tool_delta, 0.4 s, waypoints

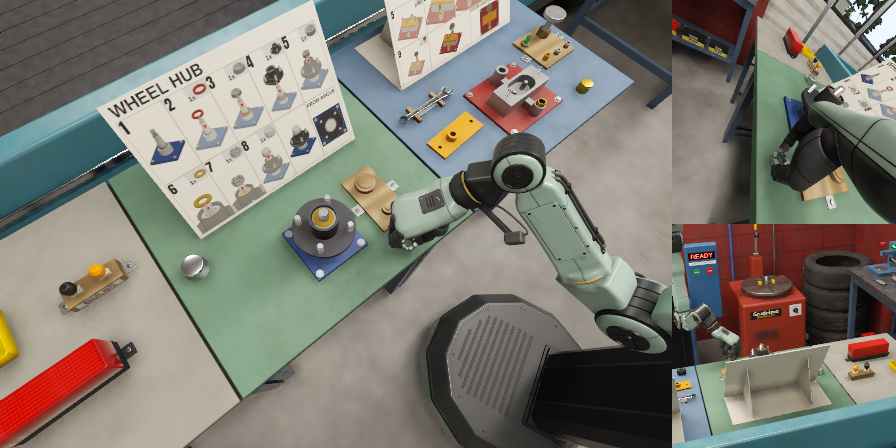R 157 673 252, 1 100 0, -99 1 -15, 11, tips 19 34 148, 21 77 150, 8 52 82, -14 48 73. Camera 709, 1 92 39, 100 -1 0

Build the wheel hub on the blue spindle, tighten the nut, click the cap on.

R502549430500500481489t502523493i504479493m500500496r500502496
